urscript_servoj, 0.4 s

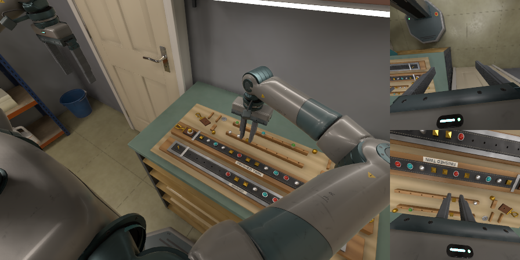R joints 80 36 -82 101 -97 94 -112, 609 -175 75, -1 0 -100, 7 100 0, 25. L joints 119 73 -84 124 -63 112 -123, 402 398 333, 0 0 -100, 0 100 0, 128. Torso joints 711. Base. Camera 118 -285 666, 54 39 -74, 51 -86 -8
servoj([1.3995, 0.6273, -1.4312, 1.7614, -1.6944, 1.6366, -1.9546]) # right
rq_move(205) # right
servoj([2.0689, 1.2725, -1.4652, 2.1684, -1.0963, 1.9508, -2.1457]) # left
rq_move(0) # left
set_torso([0.711])
set_base([0.000, 0.000, 0.0000])

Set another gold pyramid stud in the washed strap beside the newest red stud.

servoj([1.3878, 0.6019, -1.4400, 1.6777, -1.7232, 1.6112, -2.0130]) # right
servoj([2.0692, 1.2732, -1.4649, 2.1688, -1.0953, 1.9509, -2.1456]) # left
set_base([0.000, 0.000, 0.0005])
